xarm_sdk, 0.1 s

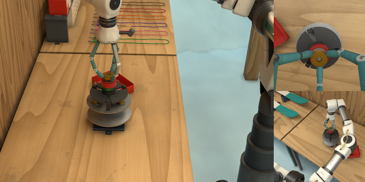R 644 -15 215, 0 0 -100, 50 87 0, 33, tips 0 -23 198, 20 12 199, -19 12 199. Camera 689 1416 1082, -9 -83 -55, -100 9 2
arm.set_servo_cartesian([644.4, -14.7, 214.8, 179.8, -0.1, 150.2])
arm.set_gripper_position(161)
arm.move_thumb(0.0, -23.1, 198.2)
arm.move_index(19.7, 12.2, 198.8)
arm.move_middle(-19.1, 12.3, 198.7)

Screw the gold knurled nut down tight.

arm.set_servo_cartesian([644.5, -15.3, 214.7, 179.9, -0.1, 174.2])
arm.set_gripper_position(170)
arm.move_thumb(0.0, -24.4, 198.2)
arm.move_index(21.1, 12.3, 198.8)
arm.move_middle(-20.0, 13.2, 198.6)
